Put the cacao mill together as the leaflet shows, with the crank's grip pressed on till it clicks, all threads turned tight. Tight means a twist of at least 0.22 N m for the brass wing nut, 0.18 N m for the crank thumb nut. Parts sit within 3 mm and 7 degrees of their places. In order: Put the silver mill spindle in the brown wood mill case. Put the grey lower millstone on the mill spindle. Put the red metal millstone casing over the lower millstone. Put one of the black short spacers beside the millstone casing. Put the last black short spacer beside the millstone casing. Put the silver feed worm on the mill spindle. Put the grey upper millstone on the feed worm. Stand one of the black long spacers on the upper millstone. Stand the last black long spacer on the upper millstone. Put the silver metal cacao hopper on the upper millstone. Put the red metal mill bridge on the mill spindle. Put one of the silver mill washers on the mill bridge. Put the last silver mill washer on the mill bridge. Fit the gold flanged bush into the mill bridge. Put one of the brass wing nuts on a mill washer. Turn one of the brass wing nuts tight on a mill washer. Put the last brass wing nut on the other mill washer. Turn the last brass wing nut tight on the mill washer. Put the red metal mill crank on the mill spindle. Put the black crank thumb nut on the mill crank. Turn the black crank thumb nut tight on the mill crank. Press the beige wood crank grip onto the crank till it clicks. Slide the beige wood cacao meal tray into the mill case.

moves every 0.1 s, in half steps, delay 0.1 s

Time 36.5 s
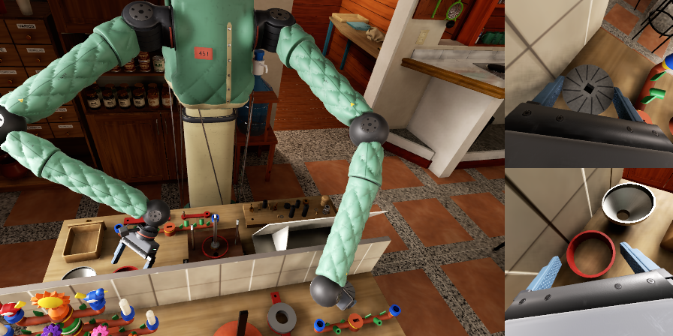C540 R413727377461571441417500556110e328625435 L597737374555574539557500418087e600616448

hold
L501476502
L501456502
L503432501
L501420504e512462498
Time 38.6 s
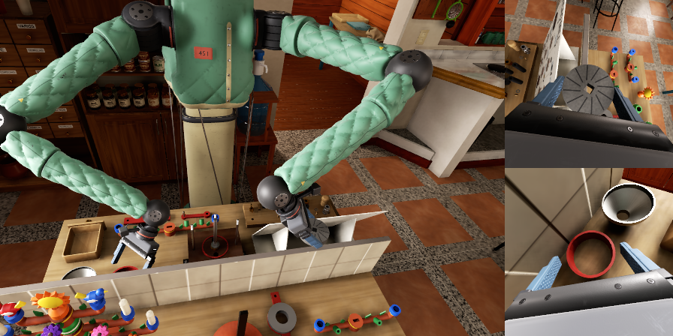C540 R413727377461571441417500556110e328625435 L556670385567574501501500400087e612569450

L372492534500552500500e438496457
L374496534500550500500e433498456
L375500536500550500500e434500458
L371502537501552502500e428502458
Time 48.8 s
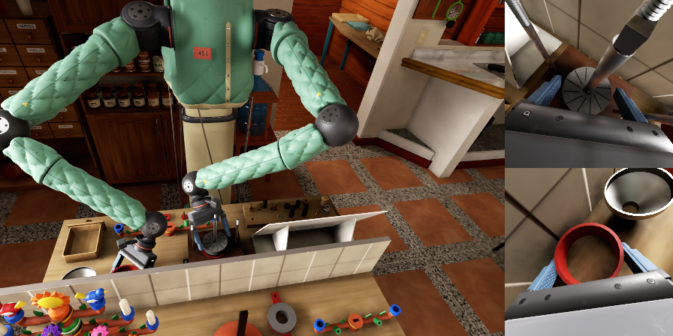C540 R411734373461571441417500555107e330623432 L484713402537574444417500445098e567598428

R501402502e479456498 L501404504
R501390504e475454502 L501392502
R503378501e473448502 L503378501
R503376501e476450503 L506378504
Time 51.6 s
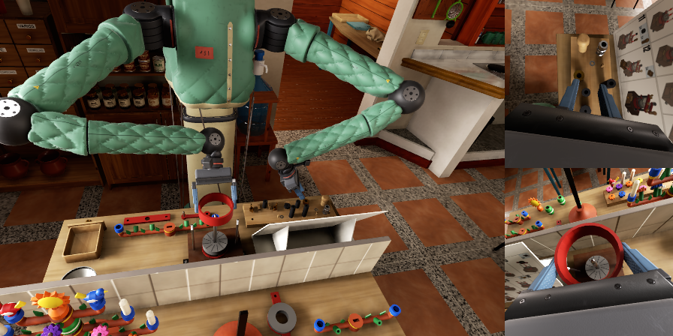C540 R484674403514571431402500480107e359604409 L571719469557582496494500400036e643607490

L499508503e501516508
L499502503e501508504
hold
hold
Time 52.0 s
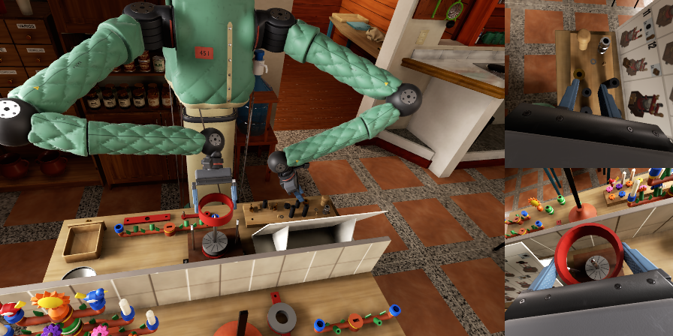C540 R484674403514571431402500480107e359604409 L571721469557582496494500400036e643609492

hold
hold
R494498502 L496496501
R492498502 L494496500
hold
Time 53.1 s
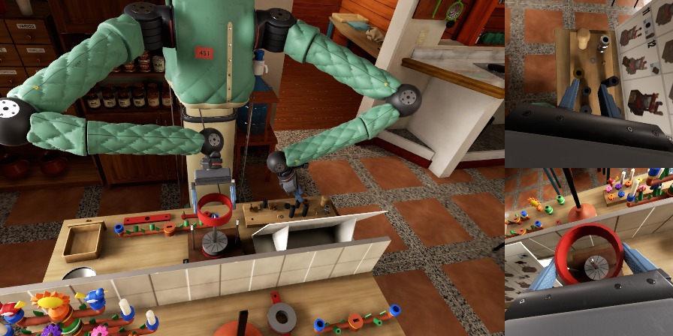C540 R483674403514571431402500481107e358604409 L570721469557582496493500400036e643609491

R497542503
R497560503e510534505
R499562503e513528502
R499566504e530500488
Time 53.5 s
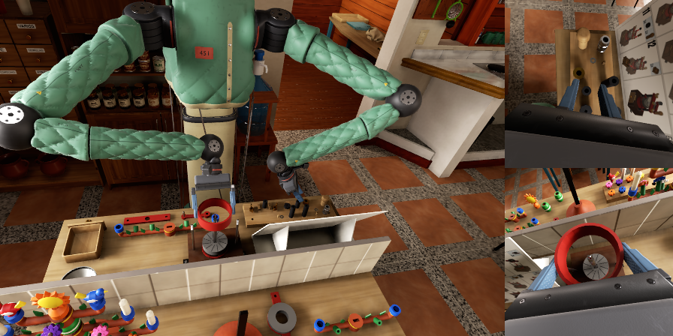C540 R483683403514571431402500481107e360610410 L570721469557582496493500400036e643609491

R499568504e553456468
R499562503e581424457
R498562501e597416456
R499564503e607422460
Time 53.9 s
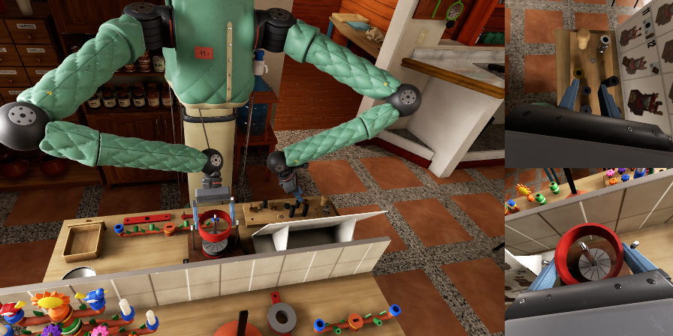C540 R484698403514570430402500480107e374598403 L570721469557582496493500400036e643609491

R497566503e617434467 L499498503
R496564501e624444475
R496560501e622452482
R496550501e608470491
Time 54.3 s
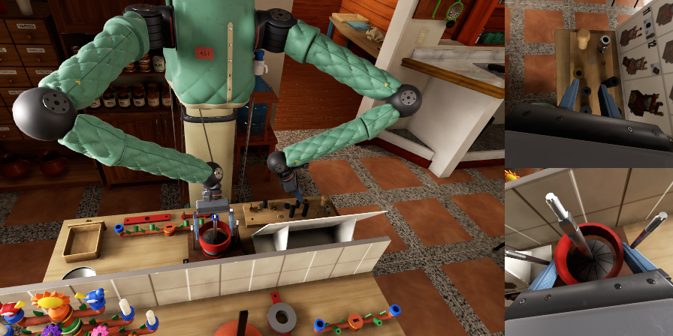C540 R484712403514570430402500480107e398586397 L570721469557582496493500400036e643609491

R497538503e583486497
R497524503e548498499
R497514503e527502500
R497506503
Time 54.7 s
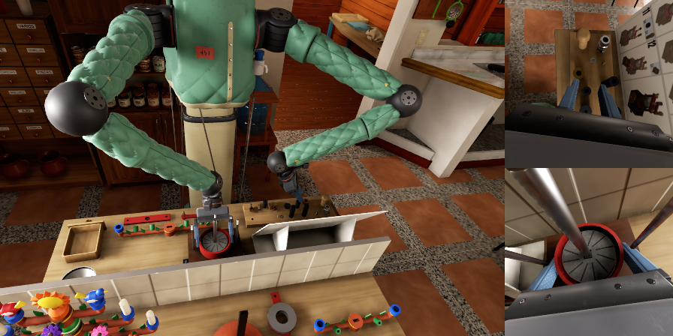C540 R483720403514571431402500481107e409584397 L570721469557582496493500400036e643610491

hold
hold
hold
hold
hold
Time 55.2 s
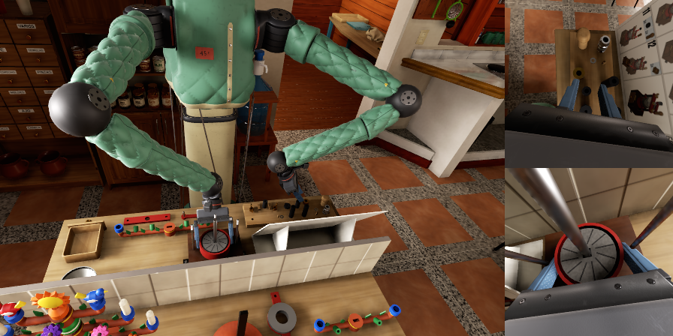C540 R484721403514571431402500480107e410584397 L570721469557582496493500400036e643610491

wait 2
R499498503500500500510 L496520501
L496540501
L499542503
L498526501
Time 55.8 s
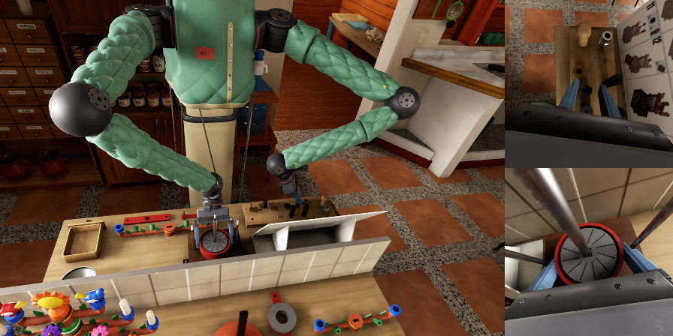C540 R484721403514571431402500481110e410584397 L570727469558582496493500400036e641613490

L498512501
L496502501
hold
L497496503500500500473
hold
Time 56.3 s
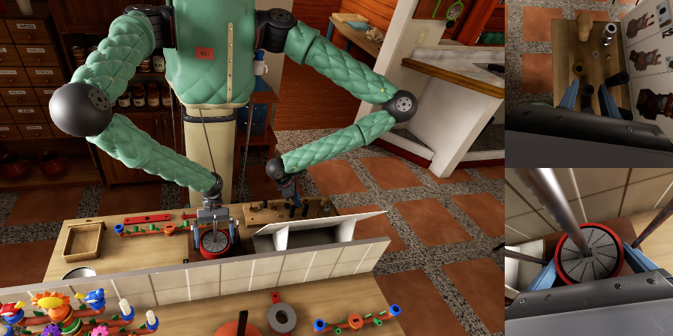C540 R484721403514571431402500480110e410584397 L570730469557582496493500400036e641615490

hold
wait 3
L498498501
hold
hold
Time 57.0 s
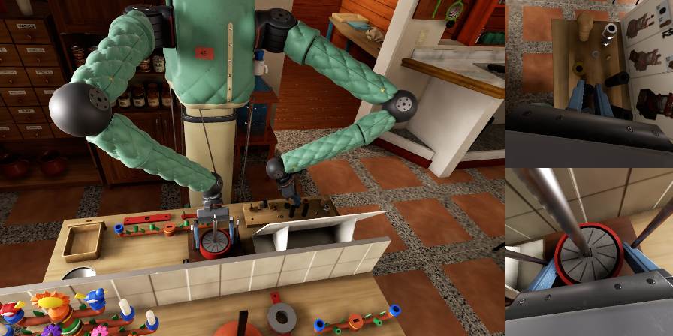C540 R484721403514571431402500480110e410584397 L570730469557582497494500400019e641615490

R495494512 L498480501e501486496
R494488521 L498460501e506476500
R493470519e479500500 L496446499500502500500e511468503
R497452509e450500501 L491442497500504500500e508470499
R497432503e422500504 L471428476500514500500e497464478
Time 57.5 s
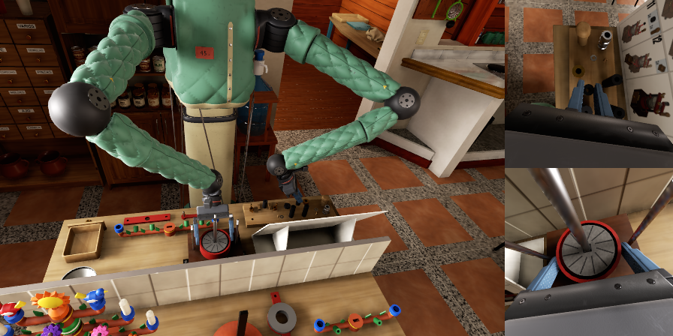C540 R483717406514571431402500481110e405584397 L570722469557582496492500400019e642609490

R496418501e408502506 L452420454499526498500e483460455
R496402501e395508513 L438422436499536498500e470460438
R496390499e407490513 L431432428500540500500e461456431
R491380497e430454512 L421438416500546500500
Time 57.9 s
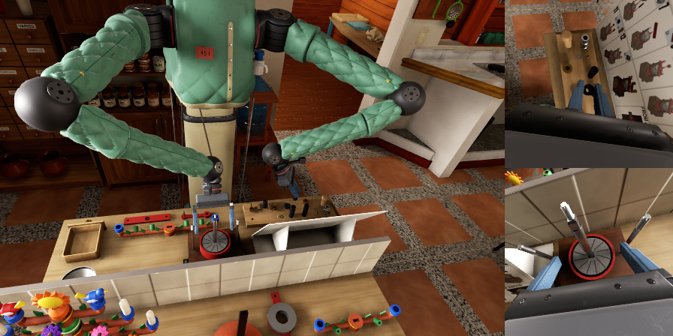C540 R483700406513571431402500481110e385583399 L560707459555582485473500404019e637601479

R483378493e447422513 L410440409500552500500
R461396483e433418519 L404446405500554500500
R436426472e410432529 L402452405500554500500
R416448460e393446539 L399450402498556501500
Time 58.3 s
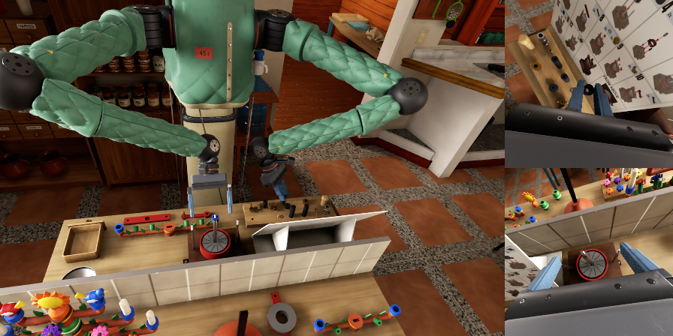C540 R477678403514571431402500480110e370567403 L542696439546582466441501420019e625591463

R401472454e391462545 L397452403498556501500
R389496449e382478552 L397452403498556501500
R386514446e385492556 L401448406500554500500
R381526444e389504561 L410446415500550500500
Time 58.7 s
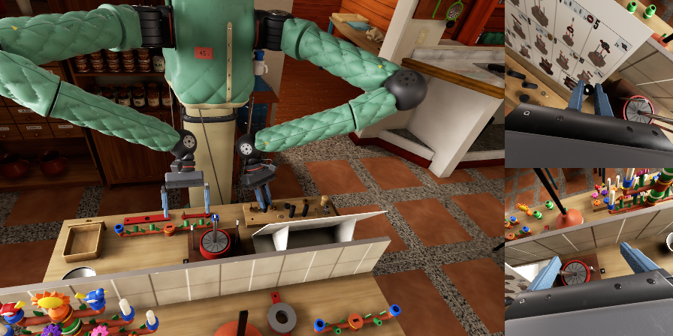C540 R457673393514571431402500480110e345561414 L521686419529582451414500449019e613578451

R389530447e398522562 L426448431501542502500
R413524457e392564568 L452466454499528503500
R438516470e390602575 L476486476499516503500
R443516474 L488500487498510501500
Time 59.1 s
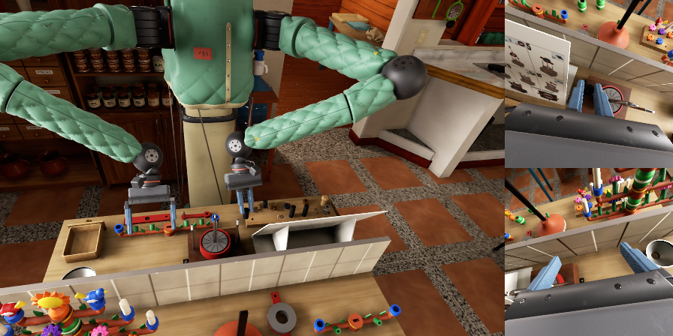C540 R436679382514571431402500480110e321572429 L507678406516582445404500473019e608571447

R446516475e426590570 L488500487500510500500e492508494
R449516472e431594573 L491498490500508500500e489502493
R439524473e438590575 L492498494
R436522472e453564563 L492496496500504500500
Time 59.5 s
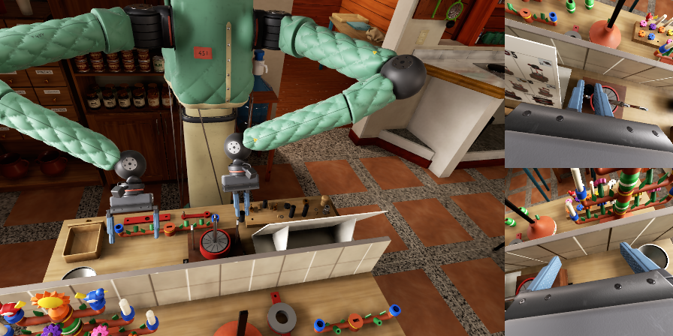C540 R425683376514571431402500481110e306589445 L505678403512582444402500479019e606570446

R443522474e468542546 L495498497
R450518476e481526531 L500504500
R460516479e488518521 L503508501
R468514485e492516515
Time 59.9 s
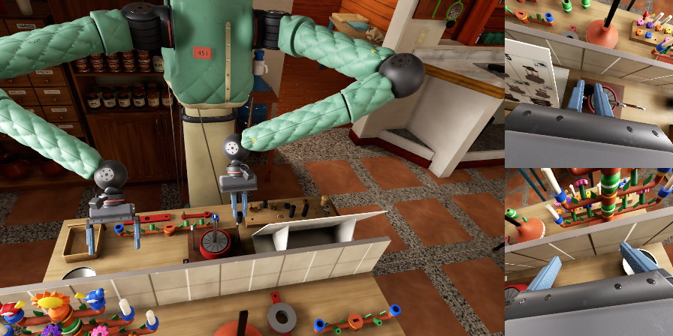C540 R413688370514571431402500480110e300595454 L503679402511582444402500480019e606571446

R478510490e497518509
R489504497e502508499 L501498504
Re504506494
hold
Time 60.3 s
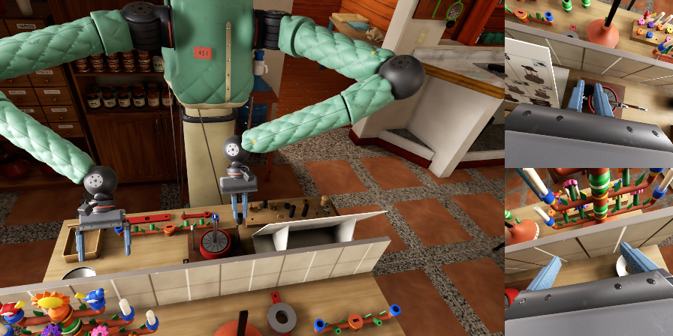C540 R408691368514571431402500480110e298596457 L503680402511582444402500480019e606571445

hold
hold
hold
R505496503 L505498503
R508496504 L508498504
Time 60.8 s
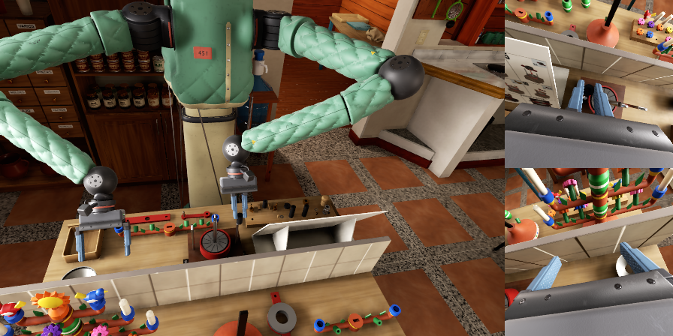C540 R409691368514571431402500481110e299597456 L504680402511582444402500480019e606571446

hold
R503496503
hold
hold
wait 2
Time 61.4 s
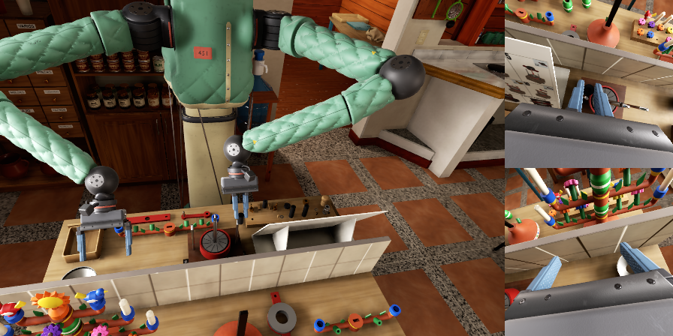C540 R409691368514571431402500481110e299597456 L504680402511582444402500480019e606571446

hold
L502498506
L499498509
L496500514
L496500514
L497500511
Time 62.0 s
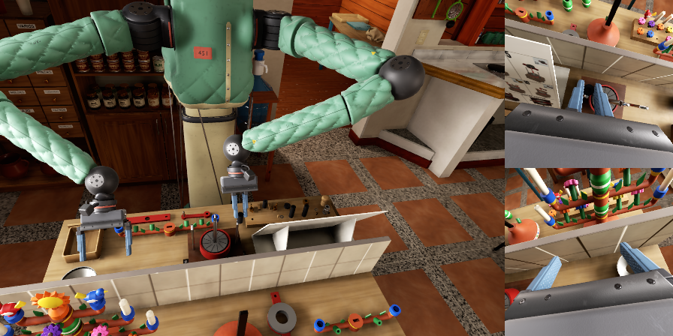C540 R409691368514571431402500480110e299597456 L503680404511582444402500480019e606572446

L497498511
L495500512
L497502511
L499504509
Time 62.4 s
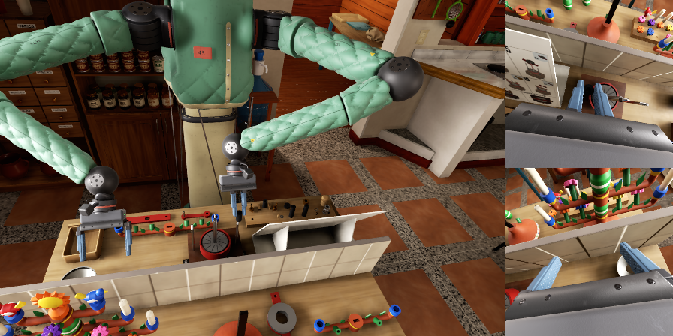C540 R409691368514571431402500481110e299597456 L503680405512582444402500480019e605572445

L502506506
L501508504
L501508502
L501508502
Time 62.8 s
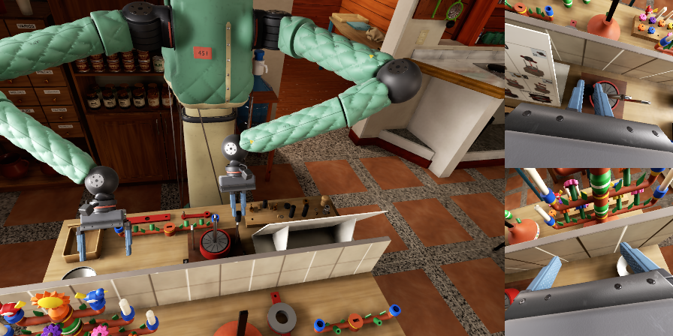C540 R409691368514571431402500481110e299597456 L502683406511582444402500480019e605574445

L501508504
L501510504
L501510504
L503510501
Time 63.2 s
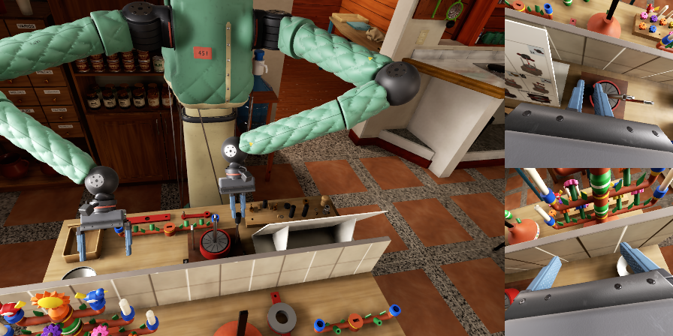C540 R409691368514571431402500480110e299597456 L502684406512582444402500480019e604576445

L503508501
L501508502
L501508504
L501506504
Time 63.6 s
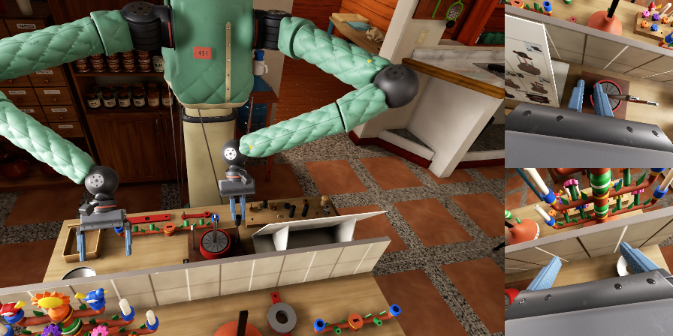C540 R409691368514571431402500481110e299597456 L502687406512582444402500480019e604578444

hold
hold
hold
L501522504
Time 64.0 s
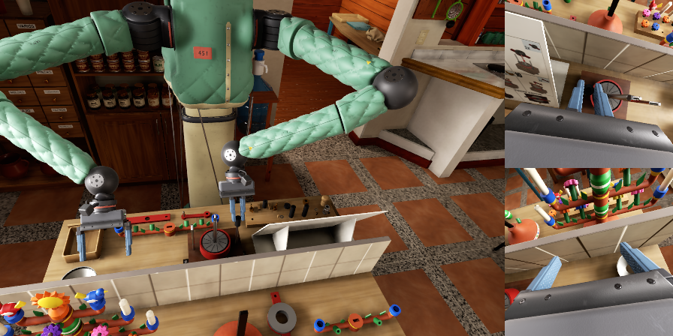C540 R409691368514571431402500481110e299597456 L502688406511582444402500480019e604578444

L501548504
L503564503
L503564501
L501562502e482542491
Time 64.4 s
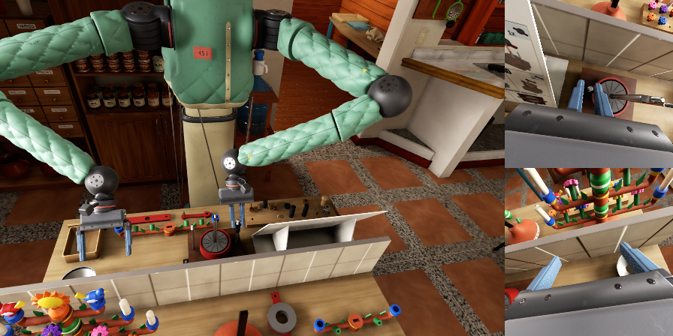C540 R409691368514571431402500481110e299597456 L502700406511582444402500480019e602587443

L501562504e484550495
L501556504e497560505
L503546503e507572517
L503524501e509548514
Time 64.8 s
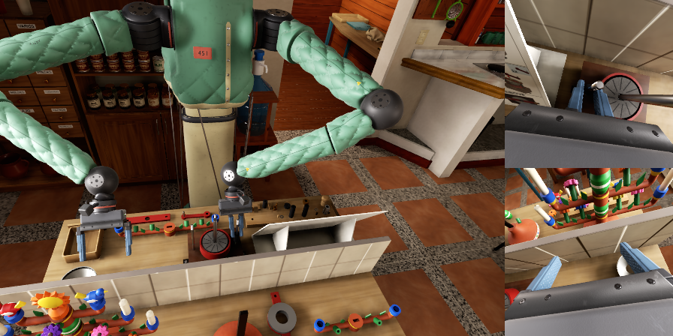C540 R409691368514571431402500480110e299597456 L502712406512582444402500480019e602599445

hold
hold
hold
L501498502
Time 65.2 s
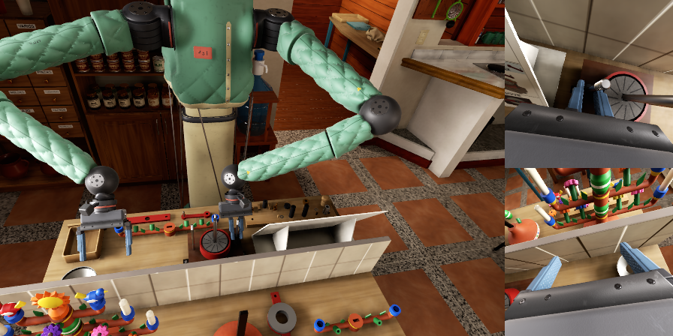C540 R409691368514571431402500481110e299597456 L502713406511582444402500480019e603601446

L501502504
L503506503
L503508503
L501508502
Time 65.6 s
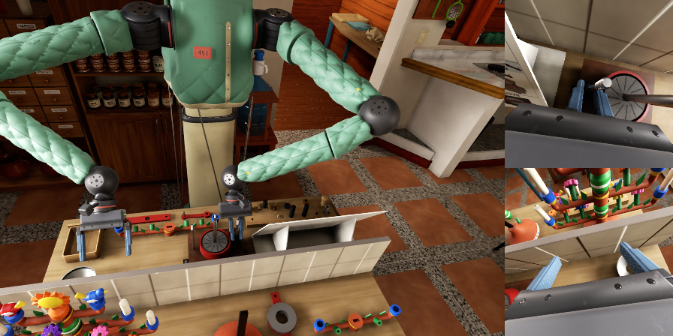C540 R409691368514571431402500481110e299597456 L502714406511582444402500480019e603602446

L501510502
L501508502
L501504504
hold
